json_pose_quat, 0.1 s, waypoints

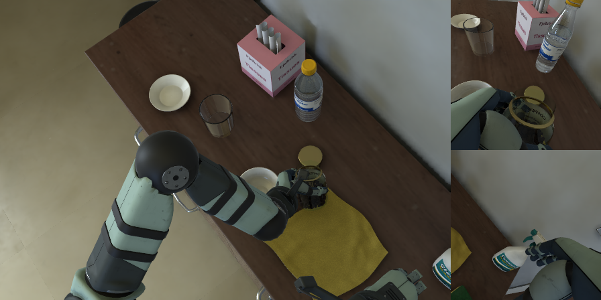R 448 -34 326, 0 0 -100, 100 0 0, 81, tips 13 -10 103, 18 89 104, 3 90 105, -11 90 102. L 538 228 115, 74 -31 -59, 2 -87 48, 54, tips 13 -7 104, 17 -73 105, 3 -74 105, -11 -76 102. Camera 274 -55 1196, 14 39 -91, 80 -59 -13
{"right": {"position": [0.448, -0.034, 0.326], "rotation": [0.000, -0.707, -0.707, 0.001], "gripper": 0.081, "thumb": [0.013, -0.010, 0.103], "index": [0.018, 0.089, 0.104], "middle": [0.003, 0.090, 0.105], "ring": [-0.011, 0.090, 0.102]}, "left": {"position": [0.538, 0.228, 0.115], "rotation": [0.224, 0.885, 0.111, 0.393], "gripper": 0.054, "thumb": [0.013, -0.007, 0.104], "index": [0.017, -0.073, 0.105], "middle": [0.003, -0.074, 0.105], "ring": [-0.011, -0.076, 0.102]}}

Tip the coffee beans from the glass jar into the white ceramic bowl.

{"left": {"position": [0.495, 0.235, 0.109], "rotation": [0.219, 0.881, 0.223, 0.354], "gripper": 0.039, "thumb": [0.016, -0.052, 0.089], "index": [0.017, -0.044, 0.100], "middle": [0.003, -0.058, 0.102], "ring": [-0.010, -0.067, 0.102]}}
